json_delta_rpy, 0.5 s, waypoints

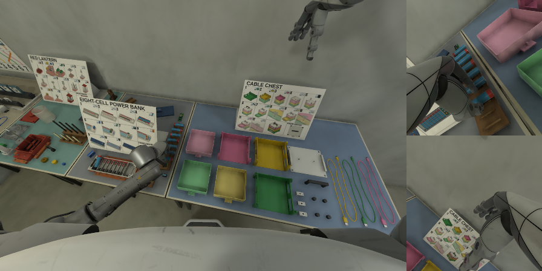R 630 -293 557, 0 0 -100, 100 0 0, 104, tips 9 -10 133, 25 112 135, 7 113 135, -11 113 131. L 501 205 41, 0 0 -100, -98 21 0, 13, tips 15 -30 134, 16 -71 135, 7 -47 80, -11 -44 71. Base. Camera 127 1 789, 57 1 -82, 1 -100 0

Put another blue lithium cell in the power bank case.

{"right": {"position": {"x": -0.1, "y": -1.1, "z": -0.1}}, "left": {"position": {"x": -0.6, "y": -0.2, "z": -12.4}, "rotation": {"roll": 0.0, "pitch": -0.1, "yaw": 0.1}, "thumb": {"thumb_x": 0.3, "thumb_y": 0.2, "thumb_z": 0.0}, "index": {"index_x": 0.7, "index_y": 0.2, "index_z": 0.0}, "middle": {"middle_x": -0.2, "middle_y": -0.4, "middle_z": -1.7}, "ring": {"ring_x": 0.0, "ring_y": 0.0, "ring_z": 0.1}}, "base": {"forward": 0.0, "left": 0.1, "turn_left": 0.0}}
